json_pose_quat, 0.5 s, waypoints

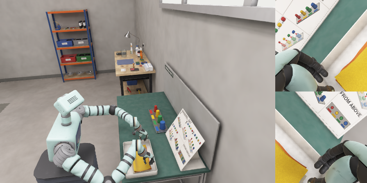R 587 -151 82, -13 0 -99, 99 0 -13, 19, tips 13 24 105, 18 55 105, 3 55 105. L 587 95 82, -16 7 -98, -99 1 16, 18, tips 13 -24 104, 18 -55 106, 3 -55 105. Base. Camera 447 -1076 1131, 9 89 -45, 99 -12 -4
{"right": {"position": [0.587, -0.151, 0.082], "rotation": [0.045, -0.707, -0.704, 0.045], "gripper": 0.019, "thumb": [0.013, 0.024, 0.105], "index": [0.018, 0.055, 0.105], "middle": [0.003, 0.055, 0.105]}, "left": {"position": [0.587, 0.095, 0.082], "rotation": [0.034, 0.700, -0.709, -0.080], "gripper": 0.018, "thumb": [0.013, -0.024, 0.104], "index": [0.018, -0.055, 0.106], "middle": [0.003, -0.055, 0.105]}, "base": [0.000, 0.000, 0.000]}

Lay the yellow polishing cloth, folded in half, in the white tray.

{"right": {"position": [0.579, -0.159, 0.129], "rotation": [0.036, -0.708, -0.705, 0.036], "gripper": 0.018, "thumb": [0.013, 0.023, 0.104], "index": [0.018, 0.056, 0.105], "middle": [0.003, 0.056, 0.105]}, "left": {"position": [0.580, 0.103, 0.129], "rotation": [0.035, 0.704, -0.708, -0.038], "thumb": [0.013, -0.023, 0.104], "index": [0.018, -0.056, 0.106], "middle": [0.003, -0.056, 0.105]}}
